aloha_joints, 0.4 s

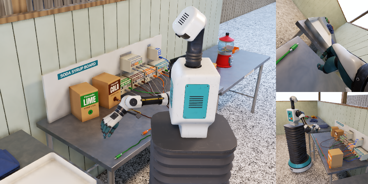R joints -20 39 120 62 -45 -50, 378 -263 82, 35 6 -93, 55 79 26, 10, tips 15 29 124, 15 65 125, 6 43 74, -10 40 66, -21 39 59. Torso joints 433. Base. Camera 215 1154 1053, 0 -90 -44, -100 0 1
[-0.348, 0.682, 2.089, 1.087, -0.785, -0.879, 0.11, 0.015, 0.029, 0.124, 0.015, 0.065, 0.125, 0.006, 0.043, 0.074, -0.010, 0.040, 0.066, -0.021, 0.039, 0.059, 0.433, 0.000, 0.000, 0.000]

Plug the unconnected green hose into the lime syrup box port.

[-0.321, 0.715, 2.091, 1.276, -0.904, -1.212, 0.11, 0.015, 0.029, 0.124, 0.015, 0.065, 0.125, 0.006, 0.043, 0.074, -0.010, 0.040, 0.066, -0.021, 0.039, 0.059, 0.433, 0.000, 0.000, 0.000]
